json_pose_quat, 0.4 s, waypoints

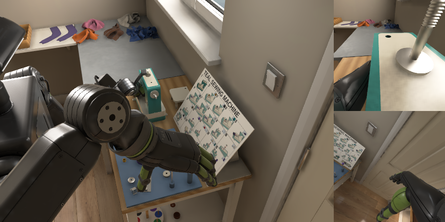R 359 -336 510, 0 0 -100, 100 0 0, 96, tips 15 -12 123, 21 106 124, 4 106 125, -13 107 122, -28 104 102. L 499 519 58, 61 5 -79, 14 -99 5, 5, tips 18 -32 107, 18 -60 108, 7 -45 66, -10 -42 59, -21 -41 53. Base. Camera 261 -632 930, 22 73 -64, 96 -30 -1
{"right": {"position": [0.359, -0.336, 0.510], "rotation": [0.001, -0.708, -0.707, -0.001], "gripper": 0.096, "thumb": [0.015, -0.012, 0.123], "index": [0.021, 0.106, 0.124], "middle": [0.004, 0.106, 0.125], "ring": [-0.013, 0.107, 0.122], "little": [-0.028, 0.104, 0.102]}, "left": {"position": [0.499, 0.519, 0.058], "rotation": [0.001, 0.944, 0.074, 0.322], "gripper": 0.005, "thumb": [0.018, -0.032, 0.107], "index": [0.018, -0.060, 0.108], "middle": [0.007, -0.045, 0.066], "ring": [-0.010, -0.042, 0.059], "little": [-0.021, -0.041, 0.053]}, "base": [0.000, 0.000, 0.000]}

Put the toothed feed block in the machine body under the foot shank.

{"right": {"position": [0.360, -0.335, 0.511]}, "left": {"position": [0.500, 0.520, 0.055], "rotation": [-0.037, 0.946, 0.062, 0.316], "gripper": 0.000, "thumb": [0.017, -0.036, 0.104], "index": [0.019, -0.055, 0.105], "middle": [0.007, -0.045, 0.064], "ring": [-0.010, -0.043, 0.057], "little": [-0.021, -0.042, 0.051]}}
